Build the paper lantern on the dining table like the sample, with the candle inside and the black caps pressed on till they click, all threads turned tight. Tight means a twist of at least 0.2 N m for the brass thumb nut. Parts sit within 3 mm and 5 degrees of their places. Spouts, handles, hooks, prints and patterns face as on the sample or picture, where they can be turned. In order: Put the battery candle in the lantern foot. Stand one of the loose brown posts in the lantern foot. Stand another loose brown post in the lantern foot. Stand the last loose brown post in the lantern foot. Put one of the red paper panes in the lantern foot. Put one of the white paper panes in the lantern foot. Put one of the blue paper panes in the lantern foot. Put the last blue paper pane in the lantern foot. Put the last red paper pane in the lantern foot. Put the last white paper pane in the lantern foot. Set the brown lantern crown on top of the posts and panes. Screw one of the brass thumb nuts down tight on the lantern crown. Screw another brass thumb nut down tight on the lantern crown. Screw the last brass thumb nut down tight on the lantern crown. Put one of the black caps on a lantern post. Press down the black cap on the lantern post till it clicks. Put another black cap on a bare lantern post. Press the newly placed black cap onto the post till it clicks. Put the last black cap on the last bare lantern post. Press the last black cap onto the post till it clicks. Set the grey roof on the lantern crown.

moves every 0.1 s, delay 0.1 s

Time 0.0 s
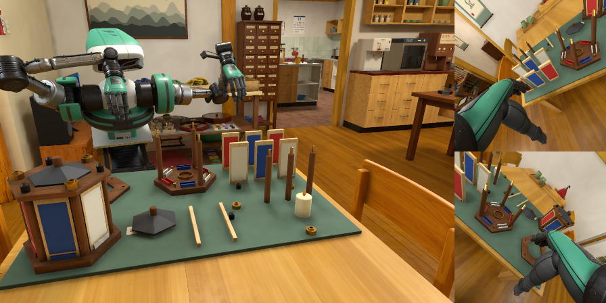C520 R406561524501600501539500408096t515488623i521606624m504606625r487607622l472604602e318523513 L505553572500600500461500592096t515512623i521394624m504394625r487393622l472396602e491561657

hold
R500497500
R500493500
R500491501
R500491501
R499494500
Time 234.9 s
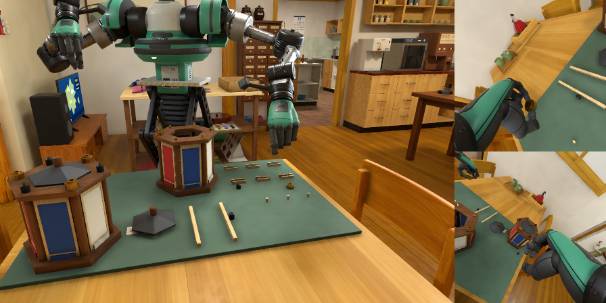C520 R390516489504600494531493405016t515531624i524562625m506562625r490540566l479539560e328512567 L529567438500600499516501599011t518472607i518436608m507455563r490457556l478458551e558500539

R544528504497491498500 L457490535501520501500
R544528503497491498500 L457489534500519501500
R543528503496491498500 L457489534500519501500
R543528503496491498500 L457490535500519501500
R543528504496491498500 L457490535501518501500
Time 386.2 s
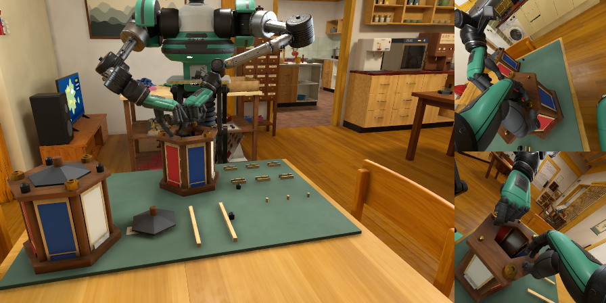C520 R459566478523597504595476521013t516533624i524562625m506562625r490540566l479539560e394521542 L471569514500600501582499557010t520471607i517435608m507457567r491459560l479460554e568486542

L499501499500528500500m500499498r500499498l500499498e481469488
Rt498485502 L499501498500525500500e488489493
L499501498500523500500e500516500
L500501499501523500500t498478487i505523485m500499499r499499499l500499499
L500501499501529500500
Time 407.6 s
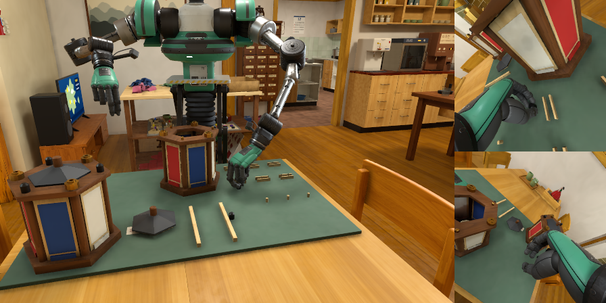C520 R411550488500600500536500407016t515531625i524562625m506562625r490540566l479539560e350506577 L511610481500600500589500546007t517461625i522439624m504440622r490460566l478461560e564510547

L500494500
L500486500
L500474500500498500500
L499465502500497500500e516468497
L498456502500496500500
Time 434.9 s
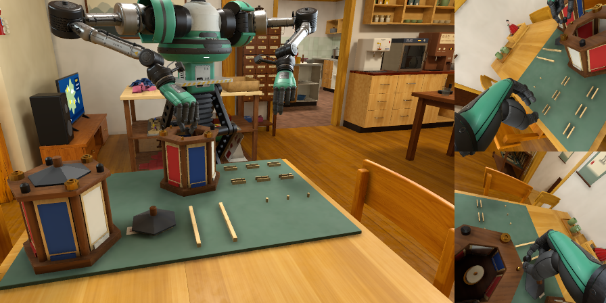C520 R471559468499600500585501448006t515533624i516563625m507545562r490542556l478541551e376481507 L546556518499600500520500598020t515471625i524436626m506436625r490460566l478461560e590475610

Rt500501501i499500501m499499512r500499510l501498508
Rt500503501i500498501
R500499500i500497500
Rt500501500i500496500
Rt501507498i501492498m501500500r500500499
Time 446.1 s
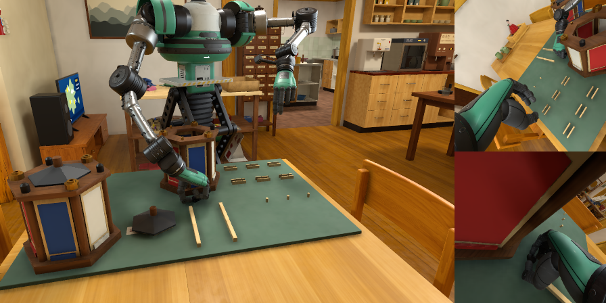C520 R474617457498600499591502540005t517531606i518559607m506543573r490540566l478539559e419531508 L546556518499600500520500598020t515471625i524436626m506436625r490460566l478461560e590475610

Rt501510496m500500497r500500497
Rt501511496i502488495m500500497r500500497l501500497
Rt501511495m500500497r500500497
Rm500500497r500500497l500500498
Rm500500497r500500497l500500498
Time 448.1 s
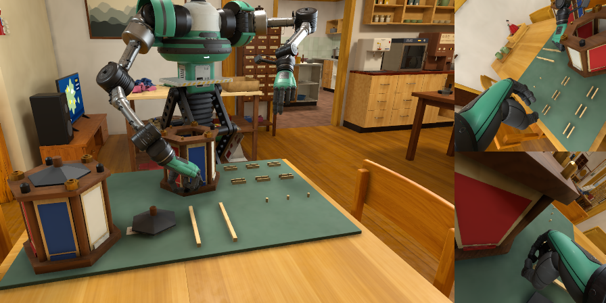C520 R468607452498600499597502524002t521534606i518557607m507545563r490543556l478542551e407529509 L546556518499600500520500598020t515471625i524436626m506436625r490460566l478461560e590475610

R473499486500518500500
R472499490500518500500
R471500495500518500500
R471500500500518500500
R471499506500518500500
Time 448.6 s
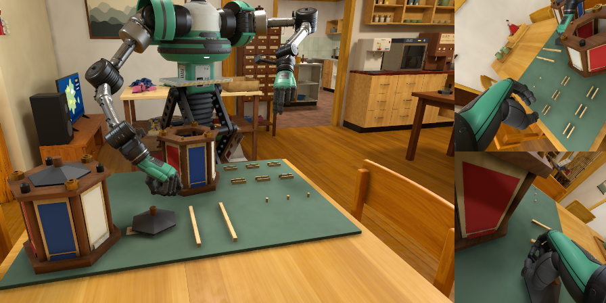C520 R453606446498600500600502491002t521534606i518558608m507545563r490543556l478542551e396526514 L546556518499600500520500598020t515471625i524436626m506436625r490460566l478461560e590475610

R472499510499518500500t500510496i502489494e467485517
R473500514500517500500
R474501516500517500500
R476504516500515500500
R478507515500513500500
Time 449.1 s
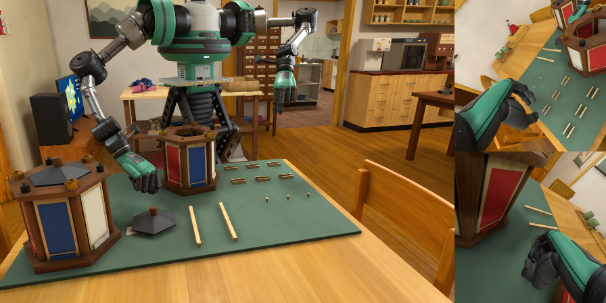C520 R439605451498600499592501460002t520534606i518558607m507545563r490543556l478542551e380519523 L546556518499600500520500598020t515471625i524436626m506436625r490460566l478461560e590475610

R484510511500511500500
R489512508500509500500
R494513504500505501500
R498512502500503501500
R500507500
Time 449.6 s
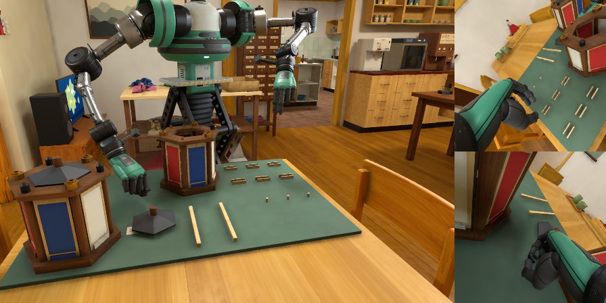C520 R431611457498600499583501444002t520534606i518558607m507545563r490543556l478542551e375517528 L546556518499600500520500598020t515471625i524436626m506436625r490460566l478461560e590475610

hold
hold
hold
hold
R500501500t499510495i502489493
R500503500
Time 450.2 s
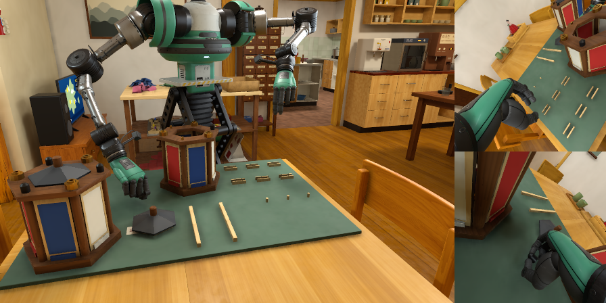C520 R431612457498600499582501443002t520534606i518558607m507545563r490543556l478542551e375518528 L546556518499600500520500598020t515471625i524436626m506436625r490460566l478461560e590475610

R501504501
R501504501
R500504500
R500504500
R500504500
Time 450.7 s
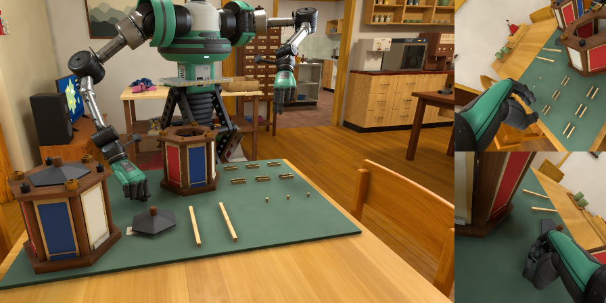C520 R431615457498600499582501443002t518534606i518558607m507545563r490543556l478542551e377519529 L546556518499600500520500598020t515471625i524436626m506436625r490460566l478461560e590475610

R500504500
R500504500
R500504500
R500499500
hold
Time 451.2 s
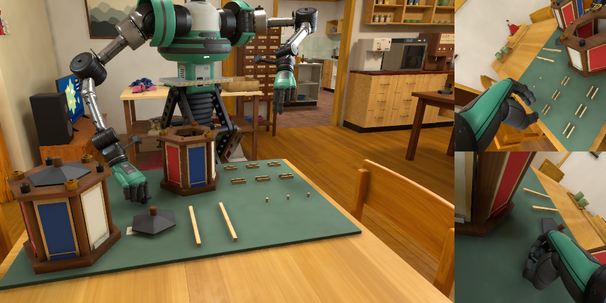C520 R431616457498600499582501443002t518534605i519557606m507545563r490543556l478542551e378521529 L546555518499600500520500598020t515471625i524436626m506436625r490460566l478461560e590475610

hold
hold
hold
hold
Rt501507497i502491496
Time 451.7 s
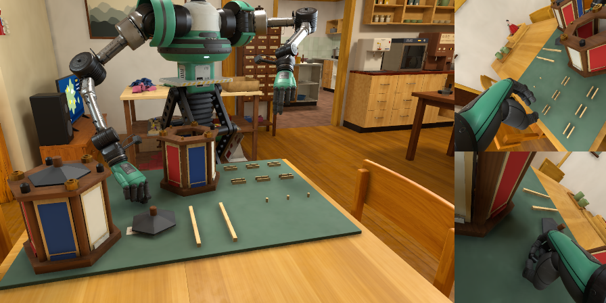C520 R431616457498600499582501443002t518534606i519557607m507545563r490543556l478542551e377521529 L546556518499600500520500598020t515471625i524436626m506436625r490460566l478461560e590475610

Rt500502499i500497499
Rt500499500i499500500
Rt500499500i499501500
Rt500498500i500501499
Rt500497500i500502499
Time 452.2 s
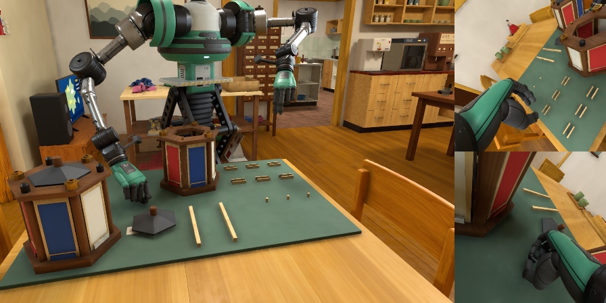C520 R431616457498600499582501443004t518532606i518560608m507545563r490543556l478542551e377521529 L546556518499600500520500598020t515471625i524436626m506436625r490460566l478461560e590475610

Rt500494500i500506499m500500502r500499501l500499501
Rt499490501i499511500m500499506r500498504
Rt499494501i499508501m500498507l500499504
Rt499497500m500499507r500499507l501497505
Rm500500505l501498506
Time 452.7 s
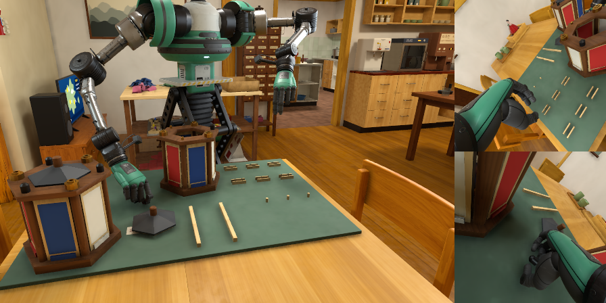C520 R431616457498600499582501443018t518523607i517570607m507543569r490541560l478541553e377521529 L546556518499600500520500598020t515471625i524436626m506436625r490460566l478461560e590475610

Rr500500504
Rm500501502r500500502l500501503
Rr500500502l500500502
hold
Ri499501501
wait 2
R500493500
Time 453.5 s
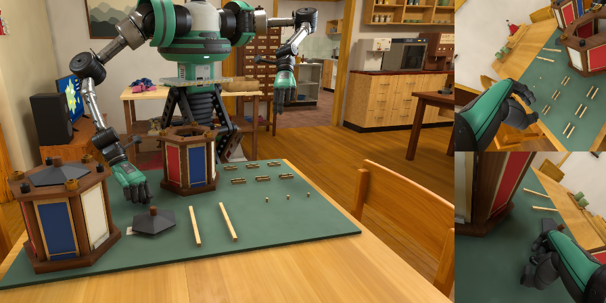C520 R431616457498600499582501443018t517523606i517570608m507544574r490541566l478539560e377521529 L546556518499600500520500598020t515471625i524436626m506436625r490460566l478461560e590475610

R500486500
R500483500
R500485500i500500499
R500491500
hold
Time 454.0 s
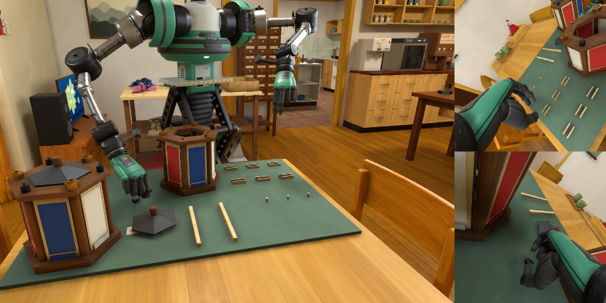C520 R432610457498600499582501443019t517523606i517571608m507544574r490541566l478539560e374516528 L546556518499600500520500598020t515471625i524436626m506436625r490460566l478461560e589475610

hold
hold
R500492500
R500483500
R498471500
R498463500
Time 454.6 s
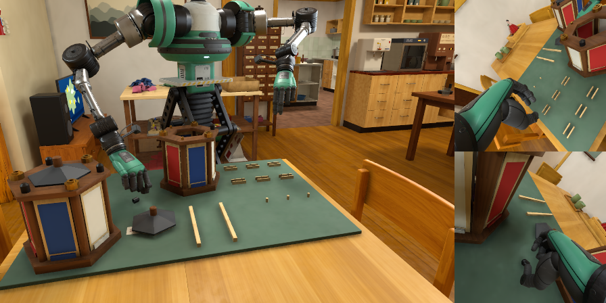C520 R432606457498600499582501443019t517523606i517571607m507544574r490541566l478539560e372513528 L546556517499600500520500598020t515471625i524436626m506436625r490460566l478461560e590475610

R499458500
R499456501
R500455501e491495516
R500455500e494507522
R499456500e498515522
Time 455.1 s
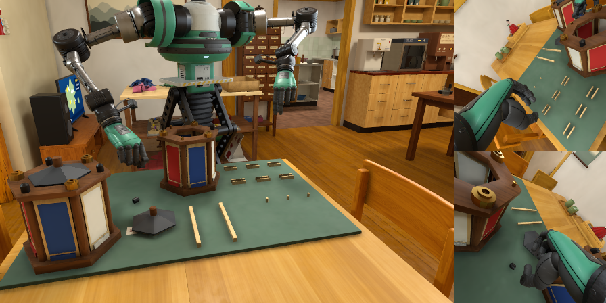C520 R432584457498600499583501443019t517523606i517571607m507544574r490541566l478539560e366502531 L546556517499600500520500598020t515471625i524436626m506436625r490460566l478461560e590475610

R499456500e498508515
R499456500e500508511
R500456500e501509508
R500457500
R500460501
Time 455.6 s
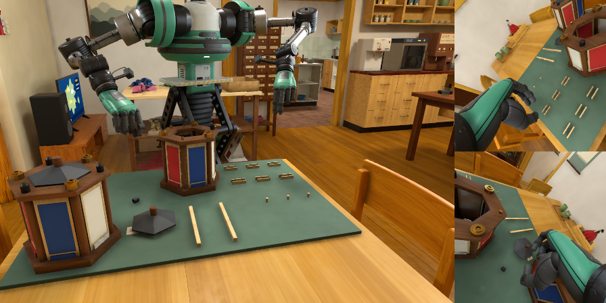C520 R432560457498600499582501443019t517523606i517571607m507544574r490541566l478539560e365507539 L546556518499600500520500598020t515471625i524436626m506436625r490460566l478461560e590475610

R500468501
R500478500
R500489499
R500496499
hold
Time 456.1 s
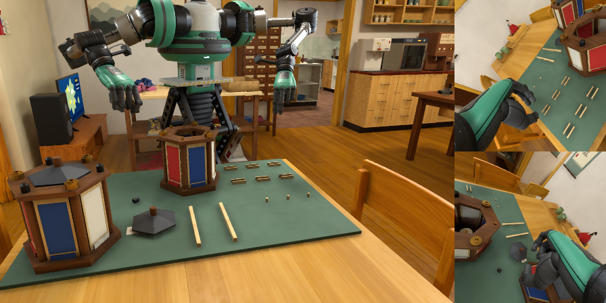C520 R432546457498600499582501443019t517523606i517571607m507544574r490541566l478539560e365507538 L546556518499600500520500598020t515471625i524436626m506436625r490460566l478461560e590475610

hold
hold
R502500500
R508501500
R517501499501500499500e506506491
R525501497502500498500e510510485
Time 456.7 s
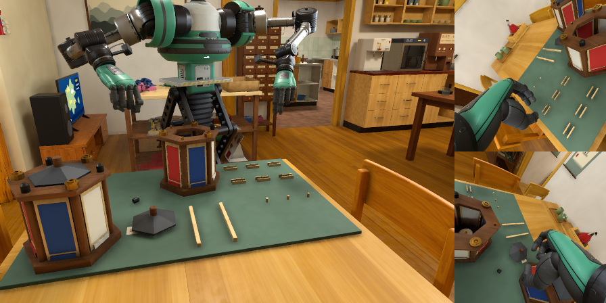C520 R433546457498600499582501443019t517523606i517571607m507544574r490541566l478539560e365506537 L546556518499600500520500598020t515471625i524436626m506436625r490460566l478461560e590475610

R532500496502500497500e512510481
R536500497e514510479
R538497497501499498500e515508477
R538494496e516505475
R535493496500500500500e516503476
